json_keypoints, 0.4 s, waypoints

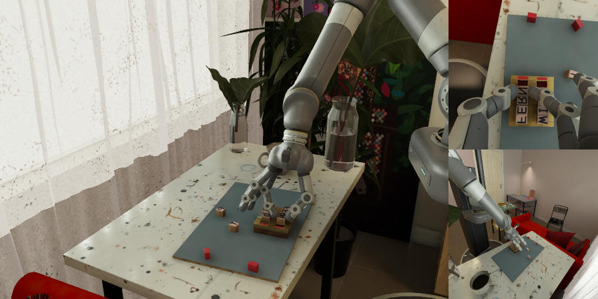R 465 27 64, 12 41 -90, 98 -21 4, 17, tips 0 -22 175, 30 96 176, 0 18 177, -30 95 176. Camera 426 984 615, 18 -91 -37, -98 -18 -2
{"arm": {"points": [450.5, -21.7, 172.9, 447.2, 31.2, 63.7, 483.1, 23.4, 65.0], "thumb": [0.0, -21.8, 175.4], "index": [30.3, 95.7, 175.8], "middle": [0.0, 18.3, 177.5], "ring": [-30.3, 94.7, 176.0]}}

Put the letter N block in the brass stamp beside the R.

{"arm": {"points": [450.2, -22.0, 174.4, 445.7, 31.2, 65.1, 484.0, 22.8, 66.5], "thumb": [0.0, -23.4, 175.4], "index": [30.3, 95.4, 175.9], "middle": [0.0, 20.2, 177.9], "ring": [-30.3, 95.5, 176.0]}}
